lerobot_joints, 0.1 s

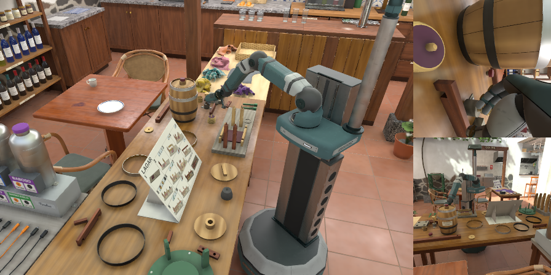R joints 91 71 73 -16 -54, 26 -738 66, -50 -40 -77, 63 -77 0, 32, tips 15 24 124, 21 70 125, 4 70 125. Torso joints 758. Base. Camera 1128 692 1049, -49 -66 -57, -81 59 0
{"j1.pos": 91.2, "j2.pos": 70.7, "j3.pos": 72.7, "j4.pos": -15.5, "j5.pos": -54.3, "grip.pos": 33, "thumb_x.pos": 15.0, "thumb_y.pos": 23.7, "thumb_z.pos": 123.8, "index_x.pos": 21.1, "index_y.pos": 70.3, "index_z.pos": 125.3, "middle_x.pos": 4.4, "middle_y.pos": 70.3, "middle_z.pos": 125.2, "t1.pos": 758.3, "forward.pos": 0.0, "left.pos": 0.0, "turn_left.pos": 0.0}

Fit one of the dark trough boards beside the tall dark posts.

{"j1.pos": 91.2, "j2.pos": 73.4, "j3.pos": 70.8, "j4.pos": -16.5, "j5.pos": -55.0, "grip.pos": 33, "thumb_x.pos": 15.1, "thumb_y.pos": 23.4, "thumb_z.pos": 123.9, "index_x.pos": 21.1, "index_y.pos": 70.7, "index_z.pos": 125.2, "middle_x.pos": 4.4, "middle_y.pos": 70.4, "middle_z.pos": 125.1, "t1.pos": 758.3, "forward.pos": 0.2, "left.pos": 0.0, "turn_left.pos": 0.0}
